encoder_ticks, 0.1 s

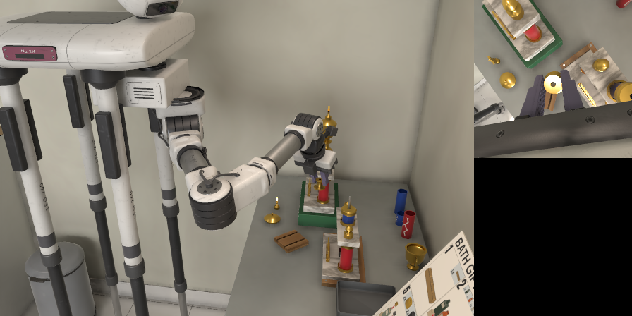R joints 68 85 -82 134 -88 73 0, 622 81 219, 18 40 -90, 91 -41 0, 23. Torso joints 668. Base. Camera 625 -1096 856, -19 88 -44, 98 20 -3
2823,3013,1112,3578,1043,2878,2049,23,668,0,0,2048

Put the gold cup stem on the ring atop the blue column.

2853,3029,1149,3517,1098,2905,1983,18,668,0,0,2048
